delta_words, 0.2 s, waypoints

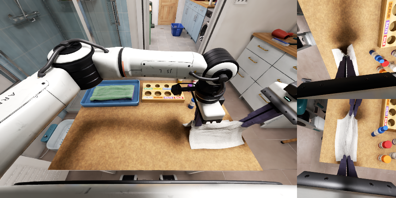R 393 372 185, -22 98 1, 2 0 100, 4. L 202 372 189, 22 98 -1, 2 0 100, 4. Base. Head 0 50. Camera 473, 0 76 64, 100 0 0

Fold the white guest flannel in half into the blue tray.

R left 27 up 62 away 4 tipaway 0 close 2 L left 26 up 63 away 5 tipright 1 close 3 B499500500
